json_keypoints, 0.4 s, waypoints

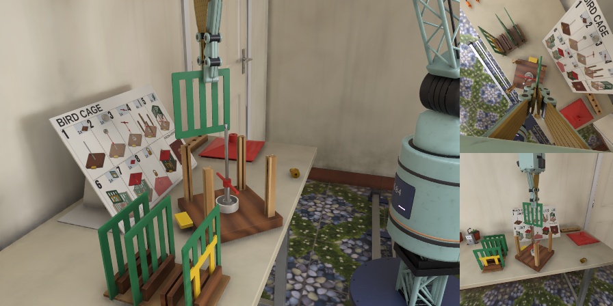R 765 222 349, 1 1 -100, 45 -89 -1, 2. Base. Camera 767 1031 475, -5 -93 -37, -100 6 -1
{"arm": {"points": [764.4, 220.7, 469.4, 760.5, 231.8, 349.5, 770.3, 212.5, 349.4]}, "base": [0.0, 0.0, 0.000]}

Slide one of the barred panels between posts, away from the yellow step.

{"arm": {"points": [741.4, 185.3, 450.6, 737.9, 194.4, 330.6, 745.2, 175.5, 330.7]}, "base": [0.1, -0.2, 0.000]}
